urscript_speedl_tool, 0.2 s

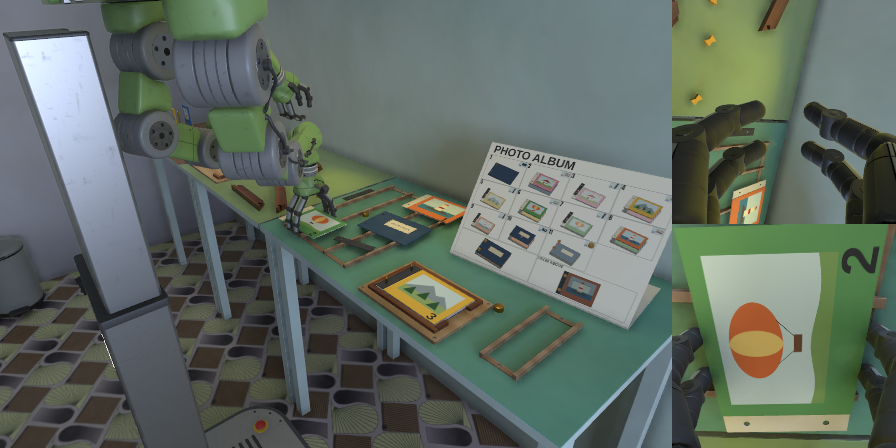R -103 594 1195, 0 100 0, -77 0 -63, 124, tips 18 -69 147, 18 70 147, -18 70 146, -18 -69 146. L -128 311 1420, 35 73 58, 45 -68 58, 29, tips 18 23 146, 18 -23 146, -18 -22 146, -18 23 147. Base. Camera 611, -2 46 89, 100 5 0

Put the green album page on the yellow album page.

speedl(in_tool([0.000, 0.000, 0.000, 0.00, 0.00, 0.00]), a=5) # right
rq_move(42) # right
set_thumb([0.000, 0.059, 0.015]) # right
set_index([0.000, -0.104, 0.019]) # right
set_middle([0.000, -0.097, 0.018]) # right
set_ring([0.000, 0.102, 0.020]) # right
speedl(in_tool([0.000, 0.000, 0.000, 0.00, 0.00, 0.00]), a=5) # left
rq_move(195) # left
set_thumb([0.000, 0.000, 0.000]) # left
set_index([0.000, 0.000, 0.000]) # left
set_middle([0.000, 0.000, 0.000]) # left
set_ring([0.000, 0.000, 0.000]) # left
set_base([0.000, 0.000, 0.00])
